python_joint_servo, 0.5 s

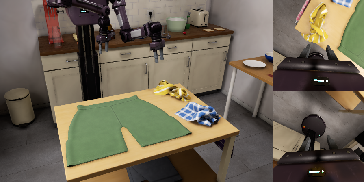R joints 98 -4 -108 112 -72 5 169, 268 54 1046, -6 -6 -100, 58 -81 1, 57. L joints 23 6 12 90 -10 -103 27, 577 349 1046, 18 10 -98, 51 -86 0, 55. Torso joints 889. Base. Camera 1896 -357 1597, -82 34 -47, 38 92 0
right.servo_j([1.715, -0.062, -1.880, 1.958, -1.248, 0.092, 2.948])
right.gripper.move(0.057)
left.servo_j([0.408, 0.113, 0.206, 1.572, -0.176, -1.798, 0.476])
left.gripper.move(0.055)
torso.move(0.889)
base.move(0.000, 0.000, 0.000)

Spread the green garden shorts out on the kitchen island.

right.servo_j([1.714, -0.059, -1.879, 1.957, -1.247, 0.092, 2.944])
right.gripper.move(0.054)
left.servo_j([0.407, 0.114, 0.206, 1.571, -0.175, -1.794, 0.474])
